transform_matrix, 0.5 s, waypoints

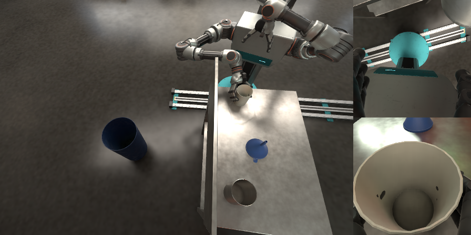R 536 36 535, 66 56 -51, 65 -76 0, 75, tips 0 -50 144, 23 41 147, 0 43 147, -23 45 146. L 270 -13 699, 0 0 -100, 0 -100 0, 126, tips 0 76 145, 23 -74 147, 0 -74 147, -23 -74 147. Base. Camera 1185 -12 1368, -38 -26 -89, -47 88 -6
right matrix: 0.381 0.650 0.657 0.536 0.331 -0.760 0.559 0.036 0.863 0.004 -0.505 0.535; gripper: 0.075; thumb: 0.000 -0.050 0.144; index: 0.023 0.041 0.147; middle: 0.000 0.043 0.147; ring: -0.023 0.045 0.146
left matrix: 1.000 0.000 0.000 0.270 0.000 -1.000 -0.001 -0.013 0.000 0.001 -1.000 0.699; gripper: 0.126; thumb: 0.000 0.076 0.145; index: 0.023 -0.074 0.147; middle: 0.000 -0.074 0.147; ring: -0.023 -0.074 0.147
base: 0.000 0.000 0.000

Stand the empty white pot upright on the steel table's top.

right matrix: 0.386 0.649 0.655 0.535 0.330 -0.760 0.559 0.035 0.862 0.001 -0.508 0.536; gripper: 0.078; thumb: 0.000 -0.051 0.144; index: 0.023 0.042 0.147; middle: 0.000 0.044 0.147; ring: -0.023 0.048 0.147
left matrix: 0.998 -0.009 0.065 0.305 -0.009 -1.000 -0.006 0.041 0.065 0.005 -0.998 0.694; gripper: 0.101; thumb: 0.000 0.060 0.145; index: 0.023 -0.057 0.147; middle: 0.000 -0.057 0.147; ring: -0.023 -0.057 0.147
